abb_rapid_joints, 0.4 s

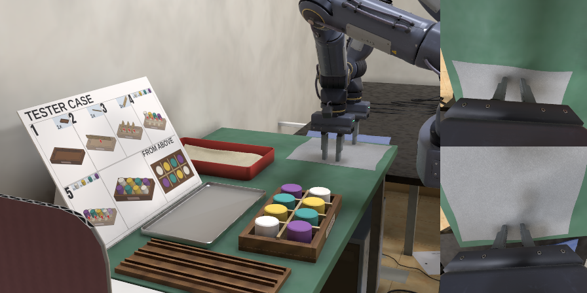R joints -6 52 -25 106 1 21 77, 439 -265 15, 0 0 -100, 100 5 0, 27. L joints -14 74 26 88 -62 50 -9, 429 -77 16, 0 0 -100, 100 6 0, 27. Torso joints 573. Base. Camera -30 1310 472, 49 -83 -28, -86 -50 -2
T_ROB_R: MoveAbsJ [-6.2,52.0,-25.5,106.0,0.7,21.3,77.1], vmax, fine, tool0;
T_ROB_R: g_MoveTo 27.0;
T_ROB_L: MoveAbsJ [-13.9,74.1,26.0,88.0,-62.3,50.5,-9.2], vmax, fine, tool0;
T_ROB_L: g_MoveTo 27.0;
Set_torso [573.5];
Set_base [0.0,0.0,0.0];

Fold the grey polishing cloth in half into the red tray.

T_ROB_R: MoveAbsJ [-5.8,52.5,-25.3,106.0,0.8,20.8,76.9], vmax, fine, tool0;
T_ROB_R: g_MoveTo 21.0;
T_ROB_L: MoveAbsJ [-14.0,74.6,25.8,87.8,-62.4,50.2,-9.1], vmax, fine, tool0;
T_ROB_L: g_MoveTo 21.0;
Set_base [-0.1,0.0,0.0];
